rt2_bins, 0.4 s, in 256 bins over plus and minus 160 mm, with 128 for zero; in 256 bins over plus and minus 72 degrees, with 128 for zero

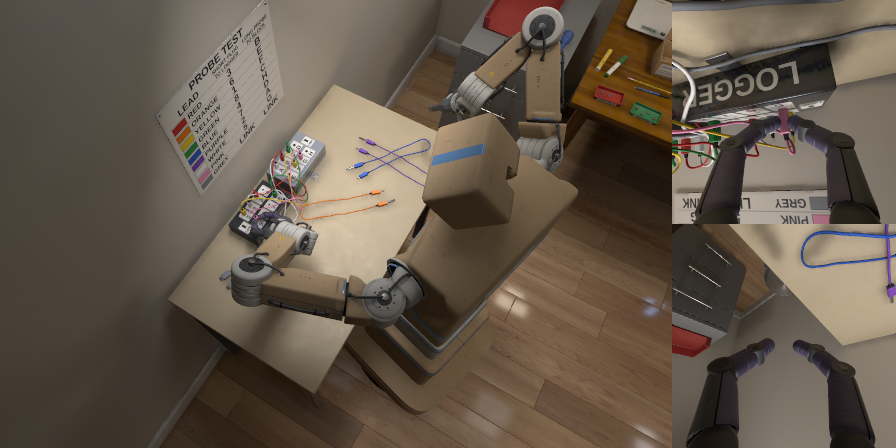R 383 -373 157, 54 -27 -80, 45 89 0, 21, tips 0 -19 146, 0 18 146. L 520 288 66, 84 11 -54, -6 99 10, 5, tips 0 12 145, 0 -10 145. Base. Camera -131 543 1389, 32 -28 -90, -69 -73 -2

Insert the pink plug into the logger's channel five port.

0 128 128 128 128 128 128 214 128 128 128 128 128 128 128 128 125 128 128 128 255 128 128 128 128 128 128 128 128 128
